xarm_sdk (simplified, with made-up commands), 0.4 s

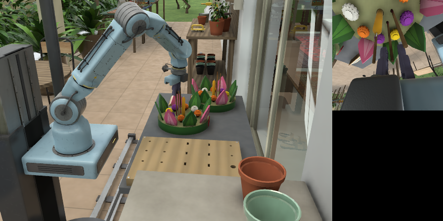R 447 306 131, -7 4 -100, -50 -87 0, 18. Base. Camera 576 -1049 629, -12 91 -40, 99 13 -1
arm.set_servo_cartesian([446.7, 305.7, 130.8, -180.0, 4.5, -29.8])
arm.set_gripper_position(213)
base.move(0.0, 0.0, 0.0)

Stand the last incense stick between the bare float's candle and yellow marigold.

arm.set_servo_cartesian([426.4, 287.0, 191.7, -180.4, 4.2, -29.8])
arm.set_gripper_position(843)
base.move(0.0, 0.1, 0.0)
